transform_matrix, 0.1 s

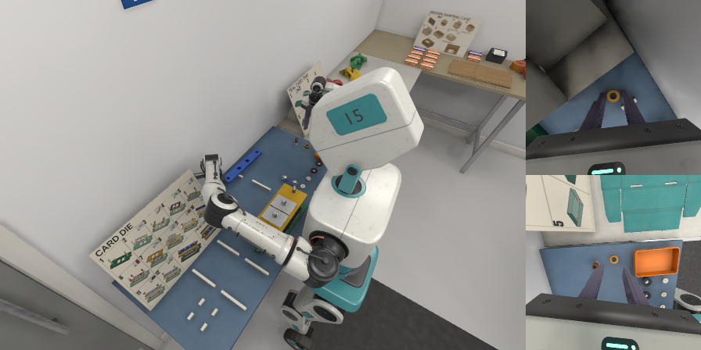R 383 -518 1002, 0 0 -100, -97 25 0, 44. L 567 63 900, 2 5 -100, 87 -50 0, 38. Base. Camera 39 569 1896, 33 -57 -75, -86 -51 2
right matrix: -0.255 -0.967 0.003 0.383 -0.967 0.255 0.000 -0.518 -0.001 -0.003 -1.000 1.002; gripper: 0.044
left matrix: 0.497 0.867 0.025 0.567 0.866 -0.498 0.046 0.063 0.052 -0.001 -0.999 0.900; gripper: 0.038
base: 0.000 0.000 0.000

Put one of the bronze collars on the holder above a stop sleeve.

right matrix: -0.255 -0.967 0.004 0.382 -0.967 0.255 0.001 -0.518 -0.001 -0.003 -1.000 1.002
left matrix: 0.497 0.868 0.026 0.567 0.866 -0.497 0.045 0.063 0.052 0.001 -0.999 0.895
